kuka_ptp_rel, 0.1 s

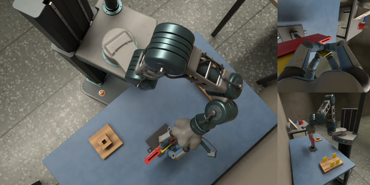R joints 26 -33 5 130 66 49 115, 398 -278 265, -27 -64 -72, -86 -18 48, 4, tips 0 -11 156, 11 0 156, 0 12 155, -12 0 155. Torso joints 589. Base. Camera 283 -247 1090, -7 12 -99, 90 44 -1

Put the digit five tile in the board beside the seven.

PTP_REL {A1 -0.03, A2 0.02, A3 0.10, A4 -0.08, A5 0.01, A6 0.00, A7 0.00}
GRIP(0.0)
